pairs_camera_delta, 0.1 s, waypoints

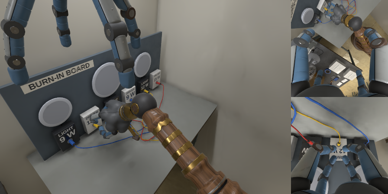R -187 109 694, -65 29 71, -76 -22 -61, 34, tips 0 -27 179, 27 0 179, 0 27 179, -27 0 179. L -102 -78 290, -2 80 60, 73 -40 55, 195, tips 0 110 179, 110 0 179, 0 -110 179, -110 0 179. Camera 616, 2 -80 -60

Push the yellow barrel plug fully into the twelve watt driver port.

R: position x=+51 y=-23 z=-17 rotation rx=-0.1 ry=+0.2 rz=-0.2 grip=+1 thumb thumb_x=+0 thumb_y=+0 thumb_z=+0 index index_x=+1 index_y=+0 index_z=+0 middle middle_x=+0 middle_y=+0 middle_z=+0 ring ring_x=+0 ring_y=+0 ring_z=+0 | L: position x=-1 y=+0 z=+1 rotation rx=+0.0 ry=-0.1 rz=+0.0
